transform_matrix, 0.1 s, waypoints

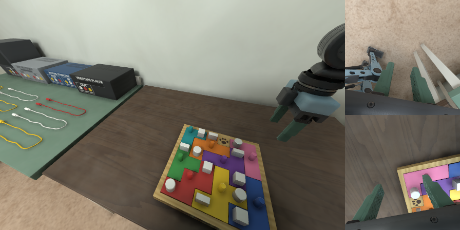R 457 -327 132, 0 1 -100, -91 41 1, 70. L 171 503 113, 0 -1 -100, 96 26 0, 31. Base. Head -3 40. Camera 240 -4 377, 76 -4 -65, -5 -100 0
right matrix: -0.408 -0.913 -0.003 0.457 -0.913 0.408 0.006 -0.327 -0.005 0.005 -1.000 0.132; gripper: 0.070
left matrix: -0.263 0.965 0.005 0.171 0.965 0.263 -0.009 0.503 -0.010 0.002 -1.000 0.113; gripper: 0.031
base: 0.000 0.000 0.000
head: -0.049 0.706

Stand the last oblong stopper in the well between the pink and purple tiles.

right matrix: -0.410 -0.912 0.006 0.460 -0.912 0.410 0.001 -0.343 -0.003 -0.005 -1.000 0.132
left matrix: -0.264 0.965 0.000 0.172 0.965 0.264 0.000 0.503 0.000 0.000 -1.000 0.113
head: -0.047 0.706
